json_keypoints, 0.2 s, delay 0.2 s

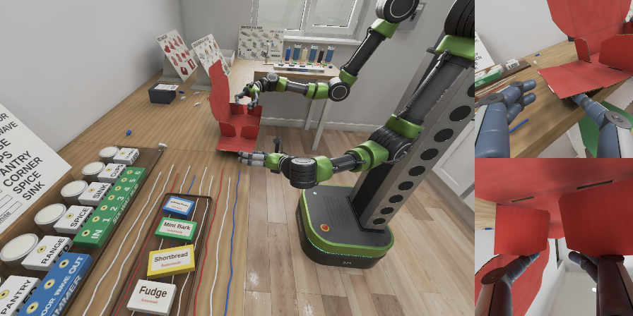R 669 -84 77, 29 92 -25, -95 30 -1, 43, tips 0 -31 145, 12 28 146, -12 30 146. L 635 266 39, 88 -43 -18, -47 -80 -37, 54, tips 0 36 145, 12 -35 147, -12 -35 147. Base. Camera 637 887 506, 4 -79 -62, -100 -8 4
{"right": {"points": [633.5, -194.6, 107.6, 698.6, -93.4, 77.5, 638.7, -74.4, 77.1], "thumb": [0.0, -30.9, 145.2], "index": [11.5, 28.0, 146.4], "middle": [-11.5, 30.0, 146.4]}, "left": {"points": [528.6, 318.4, 60.3, 617.3, 236.7, 25.1, 652.0, 296.2, 52.5], "thumb": [0.0, 35.9, 144.7], "index": [11.5, -35.2, 147.0], "middle": [-11.5, -35.3, 146.9]}, "base": [0.0, 0.0, 0.000]}

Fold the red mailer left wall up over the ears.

{"right": {"points": [631.2, -193.0, 99.1, 697.0, -91.8, 70.5, 636.7, -72.5, 69.7], "thumb": [0.0, -30.6, 145.3], "index": [11.5, 29.6, 146.5], "middle": [-11.5, 29.8, 146.4]}, "left": {"points": [556.8, 314.2, 89.7, 620.0, 208.5, 65.0, 669.6, 263.5, 67.7], "thumb": [0.0, 35.9, 145.7], "index": [11.5, -36.1, 146.6], "middle": [-11.5, -36.1, 146.6]}}
